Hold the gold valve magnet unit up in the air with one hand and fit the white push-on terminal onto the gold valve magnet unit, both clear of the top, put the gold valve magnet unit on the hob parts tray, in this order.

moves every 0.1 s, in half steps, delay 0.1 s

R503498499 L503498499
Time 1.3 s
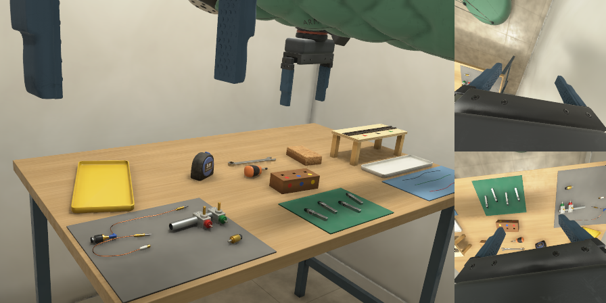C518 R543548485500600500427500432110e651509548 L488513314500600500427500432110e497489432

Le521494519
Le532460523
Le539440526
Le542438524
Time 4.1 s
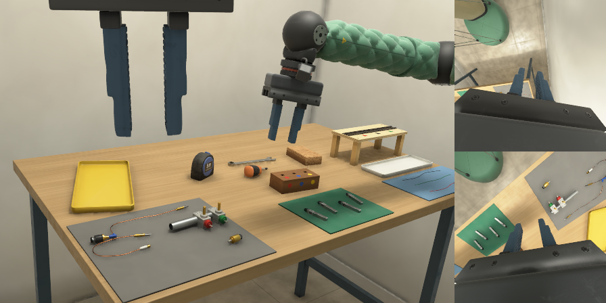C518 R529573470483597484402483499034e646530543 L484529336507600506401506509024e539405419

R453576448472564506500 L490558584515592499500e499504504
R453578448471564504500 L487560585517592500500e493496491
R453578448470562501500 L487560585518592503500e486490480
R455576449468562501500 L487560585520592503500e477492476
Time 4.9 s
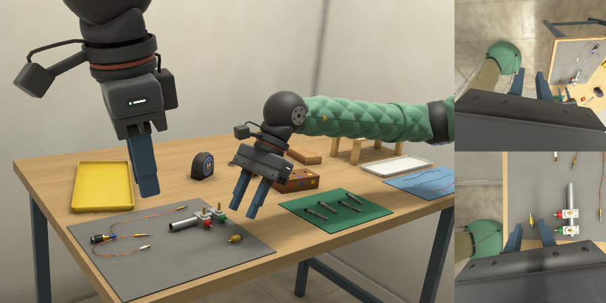C518 R512601452465588467430498571034e643565528 L479554371518597516482488597024e532401409

R494506493 L486558587526590510500e460550532
L486558587528590511500e474576569
L488560588529588513500e475578565
R504498501 L488560588529588513500e479578561
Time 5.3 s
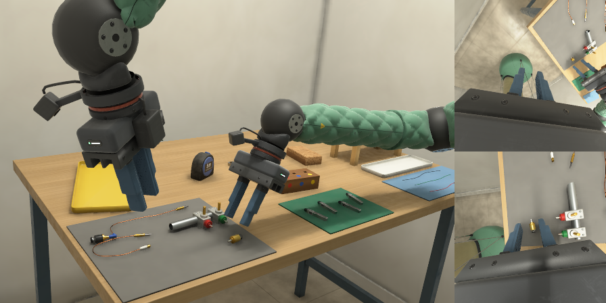C518 R511602451463587466432500574034e643566527 L476568390523595521547470583024e526413417

L488556583531586514500e484580560
L488558583533588515500e481582557
L488560583534588517500e478576547
L486560587536588518500e485584552
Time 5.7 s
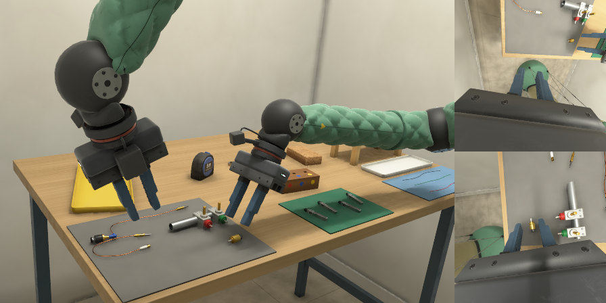C518 R511602451463587466432500574034e643566527 L473582411529592526591465521024e523427428

R501498498 L486560582536584518500e493594557
L488560583537582520500e498598557
L488556583537580520500e499592549
L489552579537578520500e497588542
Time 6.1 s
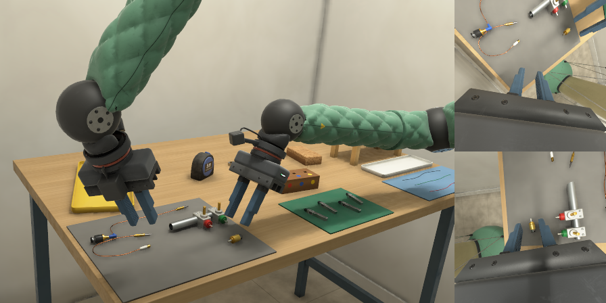C518 R511602452463587466432500574034e643566527 L470593427533589530591478464024e524444439

L490546567532566518500e494578532
L492534550527550514500e492562522
L494520532518532509500e492546514
L497512518511518506500e491532507
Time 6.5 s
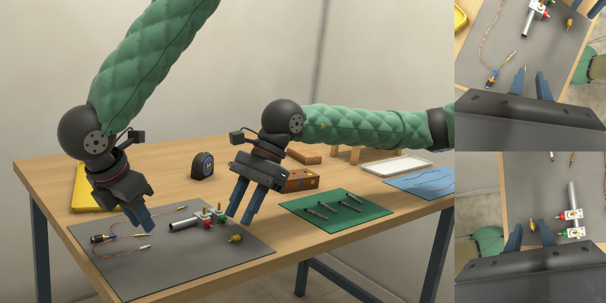C518 R511602452463587466432500574034e643566527 L468602439537587533571497429024e524454443

L500504506505508504500e494522504
hold
hold
R501498498
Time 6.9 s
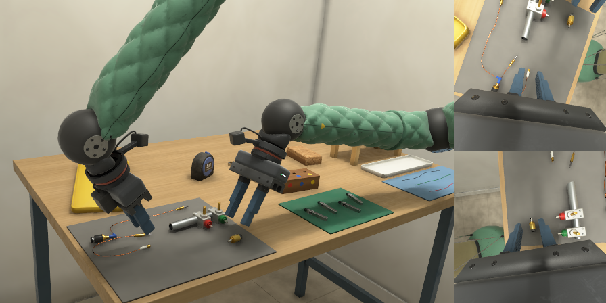C518 R511602452463587466432500574034e643566527 L468602440536587534568500427024e524455444

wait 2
R501496496 L501496496
hold
R501496496
L501496498
hold
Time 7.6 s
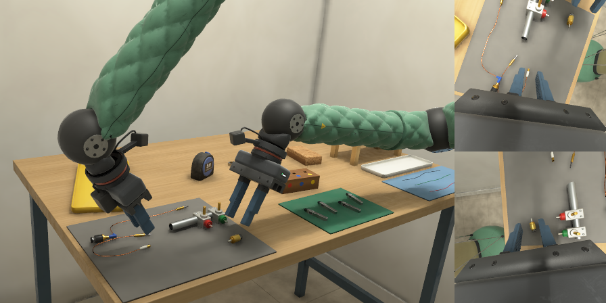C518 R511602451463587466432500574034e643566527 L468602439536587534568500427024e524455444

R501498498
R501512498 L500512500
R500530500 L502530501
R500544500 L502544501e485556511
R500546500 L502546501500502500500e487560512
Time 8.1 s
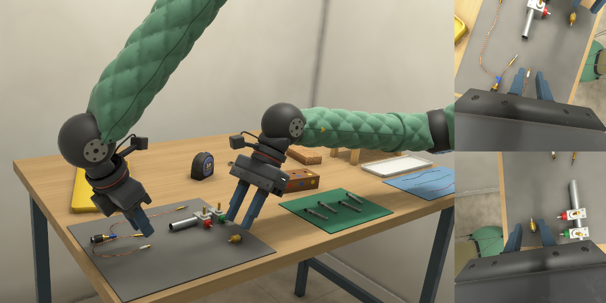C518 R511607451463587466432500574034e644569526 L468607440537587534568500427024e522460445

R502532501 L502534501e488548508
R503516499 L500514500e490528503
L501502496e493520502
Le495518502
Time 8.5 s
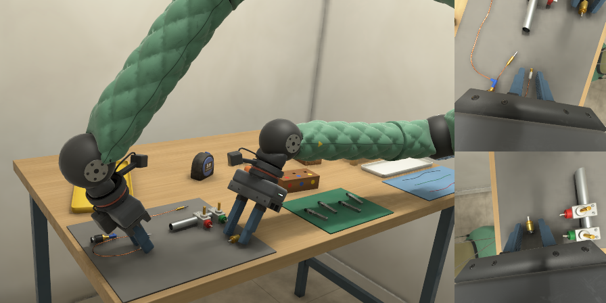C518 R511613452463587466432500574034e645571525 L468613440537587533568500426024e521464445

hold
hold
hold
R501498498500500500466 L500498500500500500476
hold
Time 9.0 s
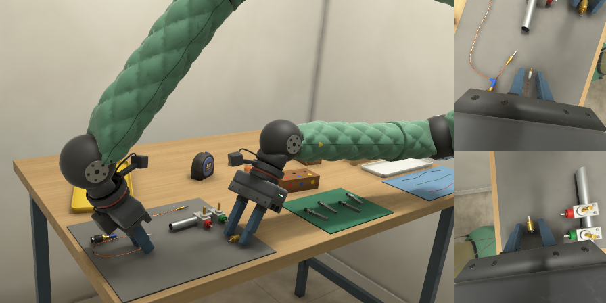C518 R511613452463587466432500574034e645571525 L468613440537587533568500426023e522464446

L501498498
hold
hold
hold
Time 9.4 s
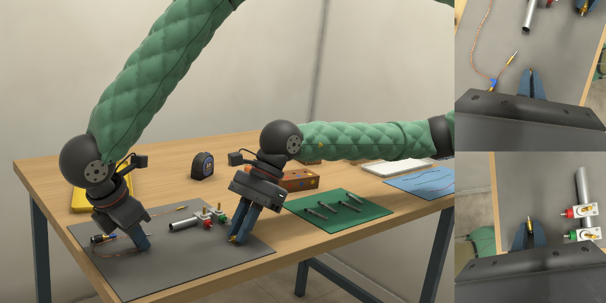C518 R511613452463587466432500574014e645571525 L468613440537587533568500426004e521464446

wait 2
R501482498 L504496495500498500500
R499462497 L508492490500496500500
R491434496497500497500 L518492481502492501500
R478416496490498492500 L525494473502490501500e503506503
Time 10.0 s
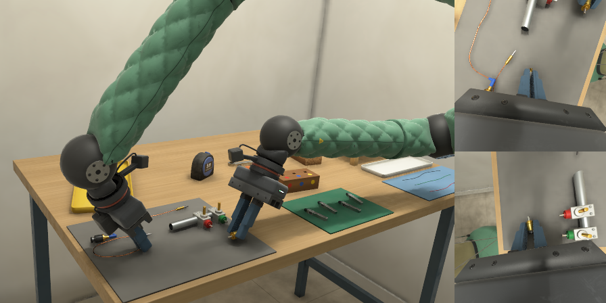C518 R511608452463587466433501574014e643568526 L469612439536587534569500428004e522463445

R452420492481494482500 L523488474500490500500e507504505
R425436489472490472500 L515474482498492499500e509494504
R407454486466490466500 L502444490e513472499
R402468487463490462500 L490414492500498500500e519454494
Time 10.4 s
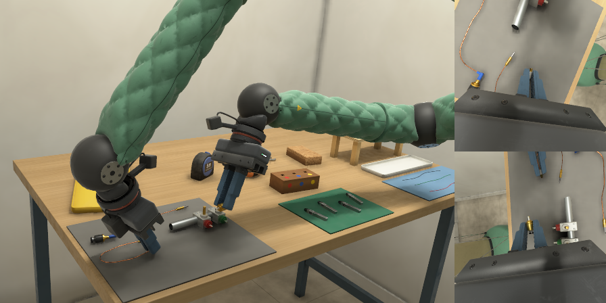C518 R496592450482583448431528567014e623561522 L473606435533587536574500433005e525458446

R408474484467490464500 L475398493500496500500
R417472482472492468500 L466402494500494500500
R434478477481494478500 L474428501
R453490476489496489500 L490460509501498498500
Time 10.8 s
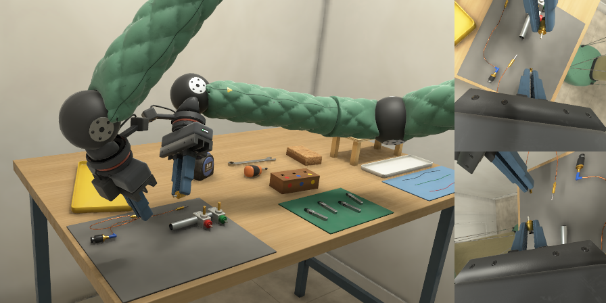C518 R479588447504572431437555554014e599558509 L467589434532587537576500435005e530446443

R474494479497500497500 L502484511
R489496485
R497498492 L505496504
hold
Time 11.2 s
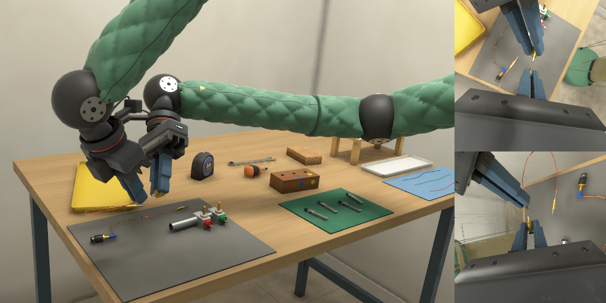C518 R474587443506570429438559552014e595557505 L467586435533587538576499435005e531445443

hold
L503498497
hold
R503496499
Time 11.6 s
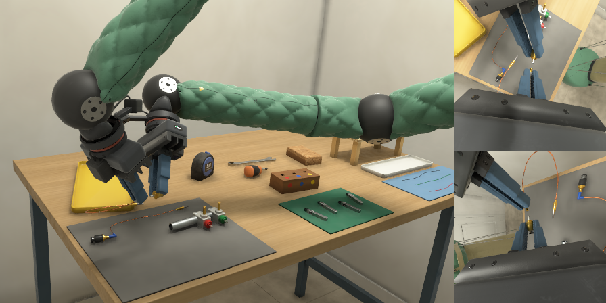C518 R474587443506570429438558553014e595557505 L467586435533587538576499435005e530445443

hold
hold
R504496501 L504496501
R506494502 L506494502
hold
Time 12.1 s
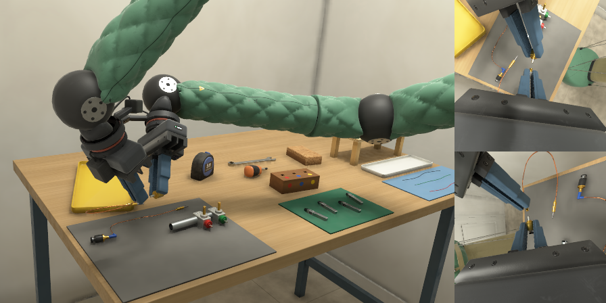C518 R474587443506570429438558553014e595557505 L467586436533587538576499435005e531445443

L504496501
hold
hold
hold
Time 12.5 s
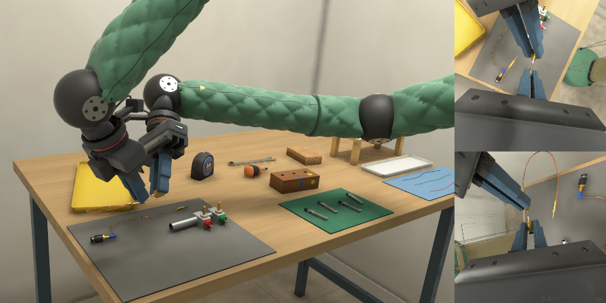C518 R474587443506570429438558553014e595557505 L467586436533587538576499435005e531445443

L506496502
L509496504
L512496507
L512496509
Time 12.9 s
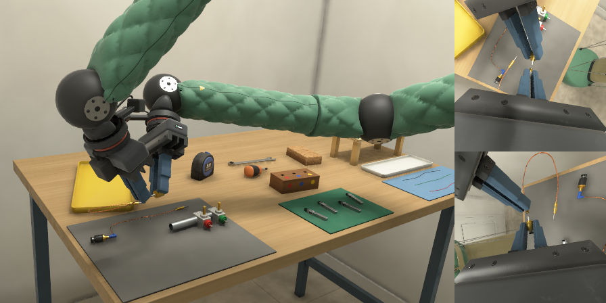C518 R474587443506570429438558553014e595557505 L468586437533587538576499435005e532444444

L509496510
L508496507
hold
hold
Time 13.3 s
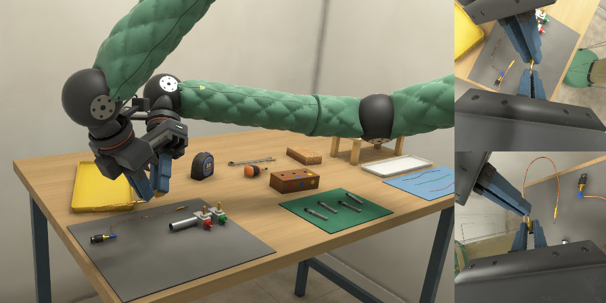C518 R474587443507570429438559553014e595557505 L469586438532587538576499435005e534444444

hold
L507498505
L510498508
L513496511
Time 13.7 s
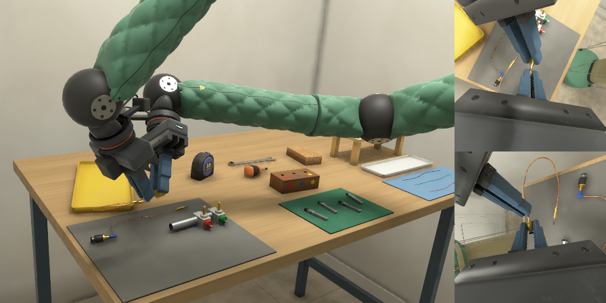C518 R474587443507571429438559553014e595557505 L469586439532587537576499436005e534444445

R501496498497500501500 L516496515502500501500
L518496515
L517498513
hold
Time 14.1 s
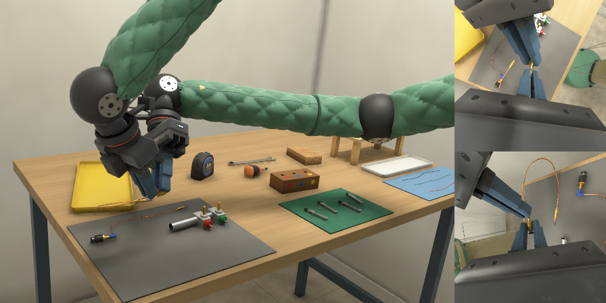C518 R475587444508570429438559552014e595557505 L471586440531587537577500436005e537444446

L511498506
L511498506
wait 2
L506498500
L501498496
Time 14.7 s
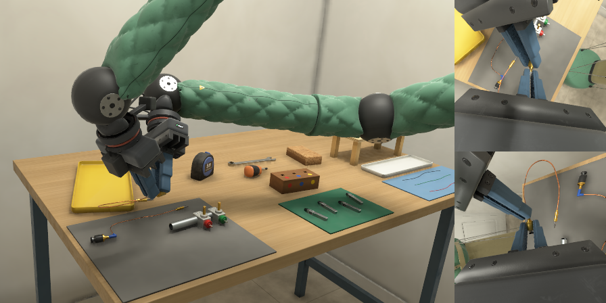C518 R475587444508570429438559552014e595557505 L471586441531587537577500436005e536444446

L497498490
L495498490
L497498490
R504496501
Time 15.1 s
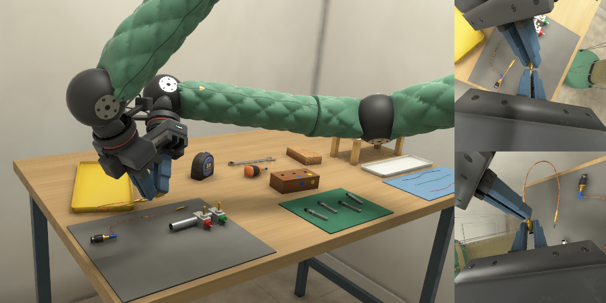C518 R474587443506570429438559552014e595557505 L470586439532586539576500435005e534444444

hold
hold
L499496497497500501519
hold
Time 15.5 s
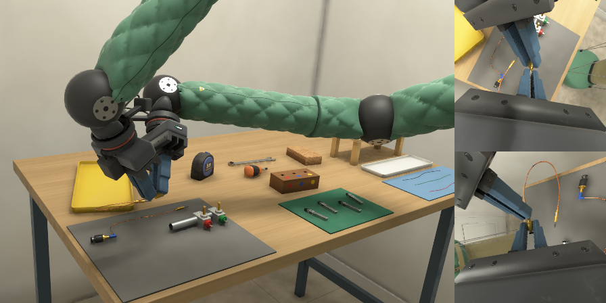C518 R474587443506570428438559552014e595557505 L470586439533586538576500435005e534444445

hold
hold
L500492494
L491484484
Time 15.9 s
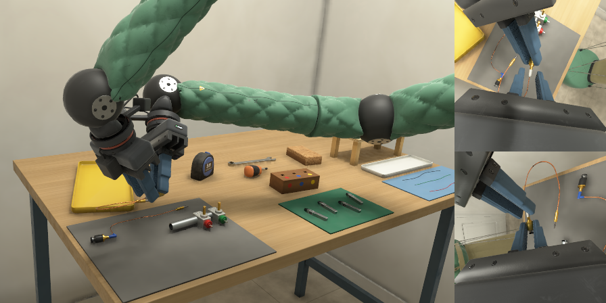C518 R474587443507570429438559552014e595557505 L469586438532587538576500435024e534444445

L472468466
R503496499 L448446440e453486467
R500496500 L433432423
R499498502502502501500 L424424418
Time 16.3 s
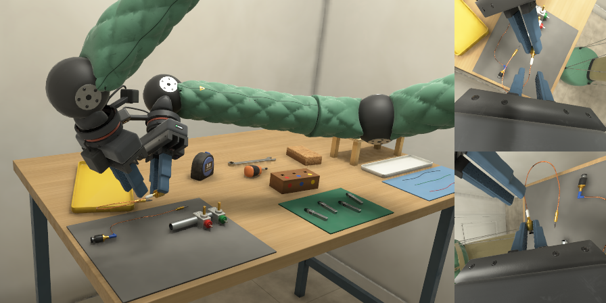C518 R474587443506570429438559552014e595557505 L461578429532587538576500436024e527439438

R489500517505514504500 L436436433500500500540
R474504541508530507500 L458452454500500500540
R458506565511546511500 L481474478500500500540
R448508581514558514500 L496488494500500500540
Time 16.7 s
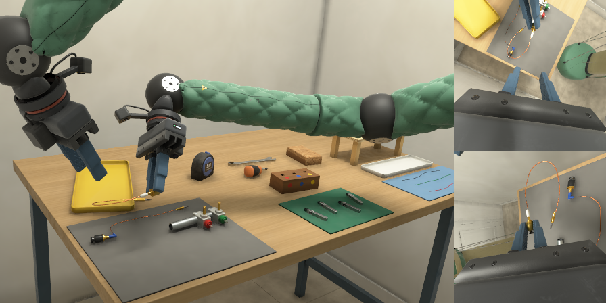C518 R469588449494573432445555563014e599557509 L449567417532587538576500436062e521435432

R440510591518566513500e525500518 L503496499499500502540
R439512594522568510500e515496512
R441512595524570509500 L503498499500500500500
R442512598525570507500
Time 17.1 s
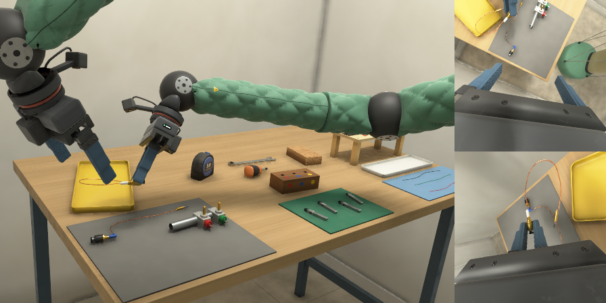C518 R456591469460579454478541589014e603555514 L449566417532587538577500436109e520435431

R445510595525568503500 L503496499
R445508601526570499500
R450512599525568497500
R452520599524568494500
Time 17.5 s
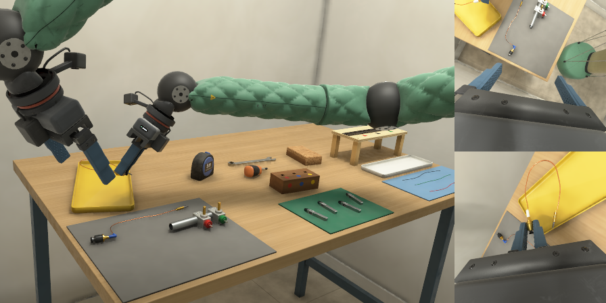C518 R444595489446584492524524594014e598548513 L448566416532587538576500436109e520435431

R460536590522562493500
R469546572517550494500
R482544547513534494500
R493524523506518496500
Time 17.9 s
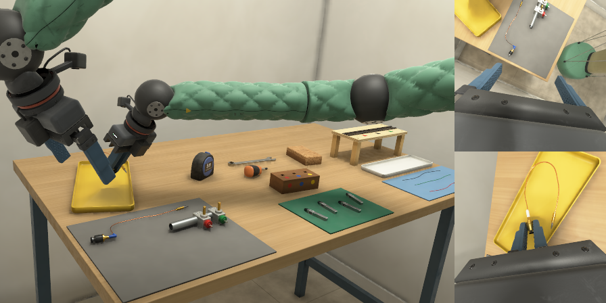C518 R436604507454585523560511579014e587546504 L448566416532587538576500436109e520435432

R500506506503508499500
hold
R504496500 L504496501
hold
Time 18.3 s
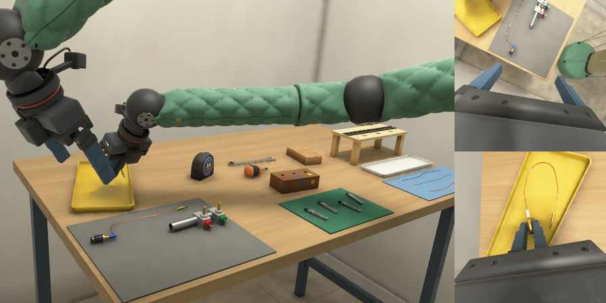C518 R435606508456585528564509576014e586546503 L449566416532587538577500436109e521435432

hold
hold
R501502498500498500500 L503496499
R501508498500496500500
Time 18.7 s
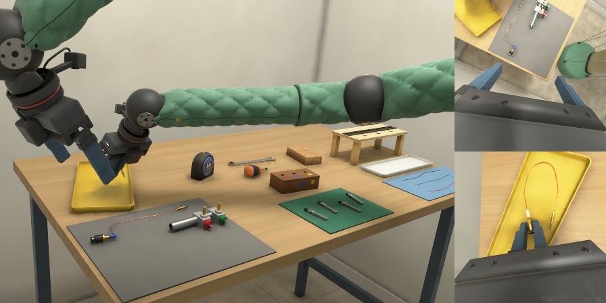C518 R435606508456585527564509576014e586546503 L448566416532587538577500436109e520435431

R497518497500492500500
R495522496499490502500
R495520496499492502500
R498510499500494500500
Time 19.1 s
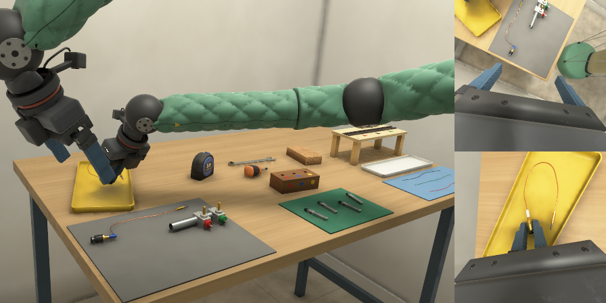C518 R434611508454585525560509580014e585548501 L448566416532587538576500436109e520435431

R501502498
hold
hold
hold
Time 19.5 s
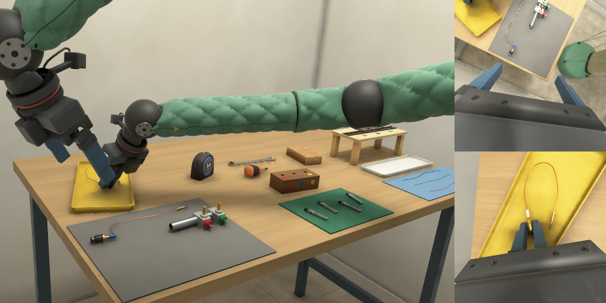C518 R433612508454586524558509581014e585548501 L448566416532587538576500436109e520435431

R503496499500500500510
R503496499500500500508
hold
hold
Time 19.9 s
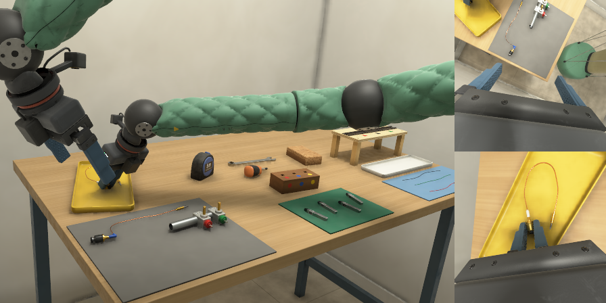C518 R433612508454586524558509581022e585548501 L448566416532587538576500436109e520435431

R504492500
R505476498
R508456497
R520424486
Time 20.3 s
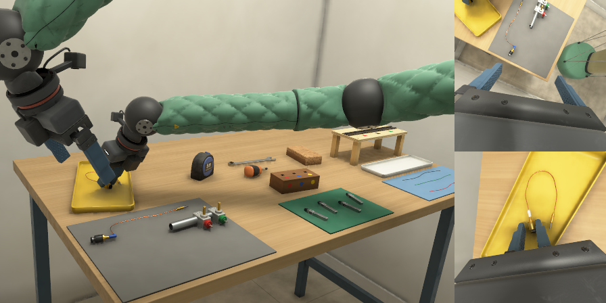C518 R433608507454586524558509581022e585547502 L448566416532587538576500436109e520435431

R534404479500500500540
R539410476500500500540 L504496500
R534434477500500500540
R523462483500500500540
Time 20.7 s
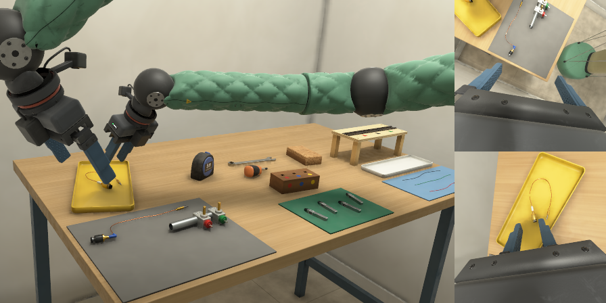C518 R441590502454585524558509581067e591541510 L449566416532587538576500436109e520435431

R511484493500500500540
R503496499500500500536
hold
hold
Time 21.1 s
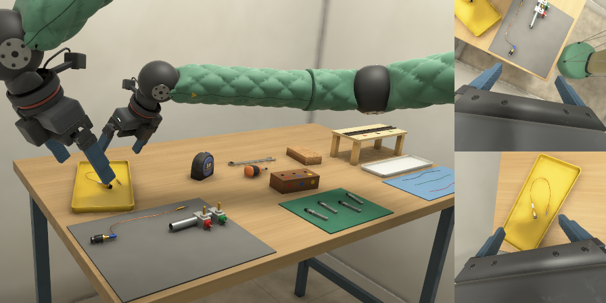C518 R441590502454585524558508581110e592541511 L448566417532587538576500436109e520435431

hold
hold
hold
hold
hold
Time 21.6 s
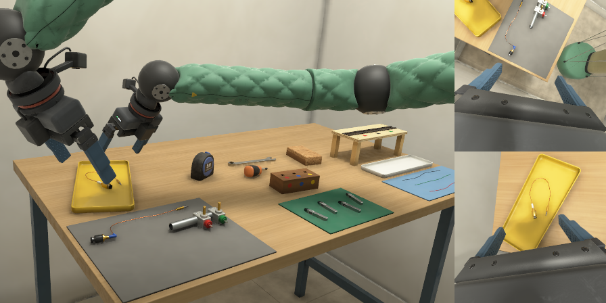C518 R441589502454585524558508581110e592541511 L449566417532587538576500436109e520435432

hold
hold
hold
hold
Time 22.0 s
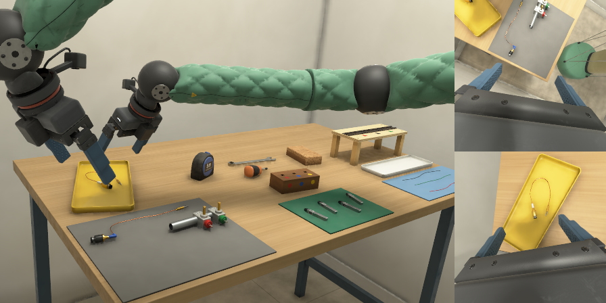C518 R441590502454585524558508581110e592541511 L448566417532587538576500436109e520435432

hold
hold
hold
hold
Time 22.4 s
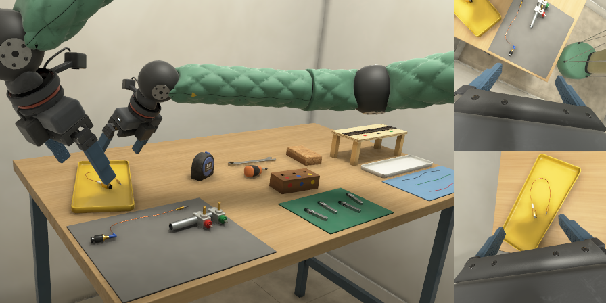C518 R441590502454585524558508581110e592541511 L448566417532587538576500436109e520435432

done
